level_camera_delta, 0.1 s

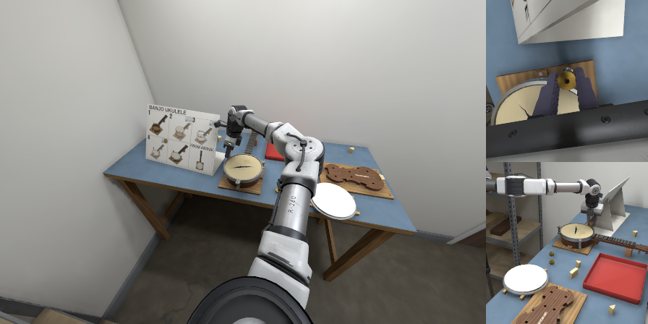R -76 506 640, -25 97 5, 18 0 98, 23. Base. Camera 598, 0 66 75, 100 0 0

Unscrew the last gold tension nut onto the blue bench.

R499500501500439500477 B500500500
